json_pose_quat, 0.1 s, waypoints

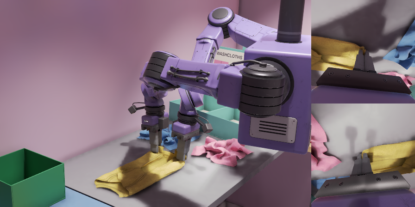R 366 -96 32, 10 2 -100, 23 97 4, 4. L 472 -121 31, -7 6 -100, -24 -97 -4, 5. Base. Camera -93 1200 625, 38 -88 -29, -92 -40 2
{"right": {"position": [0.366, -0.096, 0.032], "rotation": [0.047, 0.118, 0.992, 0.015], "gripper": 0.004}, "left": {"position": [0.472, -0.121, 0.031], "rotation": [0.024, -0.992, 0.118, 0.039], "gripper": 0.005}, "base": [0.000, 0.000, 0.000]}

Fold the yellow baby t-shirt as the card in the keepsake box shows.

{"right": {"position": [0.370, -0.077, 0.066], "rotation": [0.046, 0.117, 0.992, 0.018], "gripper": 0.000}, "left": {"position": [0.476, -0.102, 0.066], "rotation": [0.026, -0.992, 0.116, 0.042], "gripper": 0.000}}
